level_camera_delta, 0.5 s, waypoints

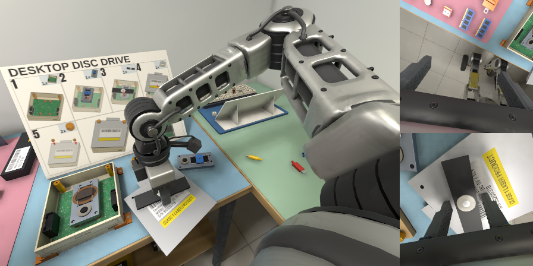R -93 369 243, 0 100 0, 45 0 -89, 50. L -407 138 6, 0 100 0, 77 0 64, 110. Head -40 38. Camera 394, 0 62 79, 100 0 0

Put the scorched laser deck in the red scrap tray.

R472446496500527500508 L500500500500500500500 E501500
